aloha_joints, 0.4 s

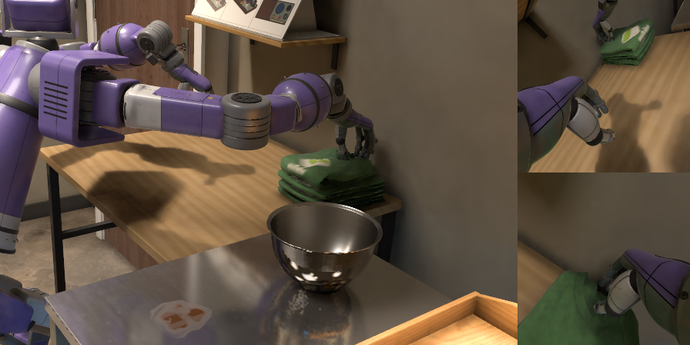R joints 117 76 -81 81 68 -52 29, 605 -521 95, 12 -4 -99, 94 -31 13, 28, tips 15 25 124, 21 68 126, 4 68 125, -13 68 122. L joints 115 12 -69 104 64 -80 35, 474 -132 137, 0 0 -100, -60 80 0, 31, tips 15 -24 125, 21 -70 125, 4 -70 125, -12 -70 121. Torso joints 308. Base. Camera -787 -1171 628, 78 51 -36, 57 -82 5
[2.007, 0.212, -1.211, 1.822, 1.124, -1.391, 0.604, 0.32, 0.015, -0.024, 0.125, 0.021, -0.070, 0.125, 0.004, -0.070, 0.125, -0.012, -0.070, 0.121, 2.045, 1.327, -1.414, 1.406, 1.190, -0.903, 0.506, 0.29, 0.015, 0.025, 0.124, 0.021, 0.068, 0.126, 0.004, 0.068, 0.125, -0.013, 0.068, 0.122, 0.308, 0.000, 0.000, 0.000]

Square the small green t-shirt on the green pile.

[2.007, 0.212, -1.211, 1.822, 1.124, -1.391, 0.604, 0.32, 0.015, -0.024, 0.124, 0.021, -0.070, 0.125, 0.004, -0.069, 0.125, -0.013, -0.069, 0.121, 2.091, 1.334, -1.377, 1.420, 1.198, -1.004, 0.503, 0.29, 0.015, 0.025, 0.124, 0.021, 0.068, 0.126, 0.004, 0.068, 0.125, -0.013, 0.068, 0.122, 0.308, 0.000, 0.000, 0.000]
